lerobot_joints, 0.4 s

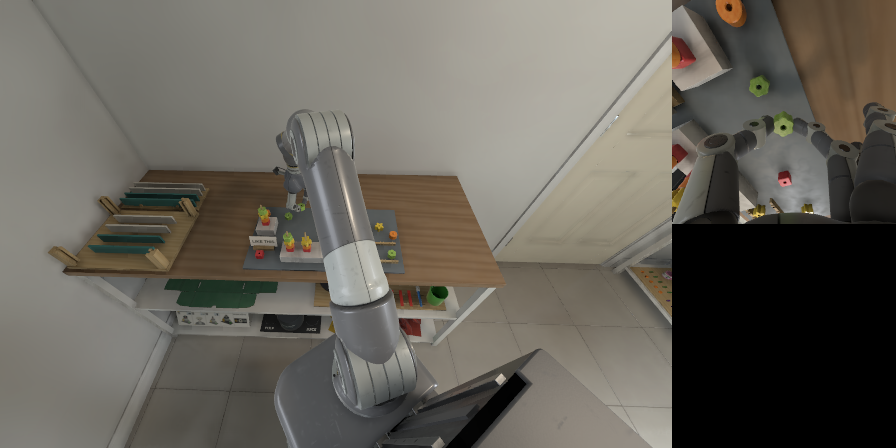R joints 16 46 3 79 -20 64 31, 691 -165 75, 0 0 -100, 47 -88 0, 20, tips 0 -24 175, 30 108 169, 0 20 178, -30 108 169. Torso joints 702. Base. Head -33 49. Camera 6 114 789, 55 -36 -75, -55 -84 0
{"j1.pos": 16.3, "j2.pos": 46.4, "j3.pos": 2.7, "j4.pos": 79.0, "j5.pos": -19.8, "j6.pos": 63.8, "j7.pos": 31.4, "grip.pos": 13, "thumb_x.pos": 0.0, "thumb_y.pos": -23.8, "thumb_z.pos": 175.2, "index_x.pos": 30.3, "index_y.pos": 108.4, "index_z.pos": 169.5, "middle_x.pos": 0.0, "middle_y.pos": 19.8, "middle_z.pos": 177.9, "ring_x.pos": -30.3, "ring_y.pos": 108.2, "ring_z.pos": 169.4, "t1.pos": 702.3, "forward.pos": 0.0, "left.pos": 0.0, "turn_left.pos": 0.0, "pan.pos": -33.1, "tilt.pos": 48.9}

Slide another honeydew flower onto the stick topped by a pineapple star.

{"j1.pos": 19.1, "j2.pos": 33.1, "j3.pos": 6.8, "j4.pos": 93.1, "j5.pos": -21.5, "j6.pos": 63.3, "j7.pos": 23.1, "grip.pos": 4, "thumb_x.pos": 0.0, "thumb_y.pos": -16.7, "thumb_z.pos": 172.8, "index_x.pos": 30.3, "index_y.pos": 99.0, "index_z.pos": 174.2, "middle_x.pos": 0.0, "middle_y.pos": 8.4, "middle_z.pos": 174.1, "ring_x.pos": -30.3, "ring_y.pos": 98.5, "ring_z.pos": 175.2, "t1.pos": 701.5, "forward.pos": 0.0, "left.pos": 0.0, "turn_left.pos": 0.0, "pan.pos": -33.0, "tilt.pos": 48.9}
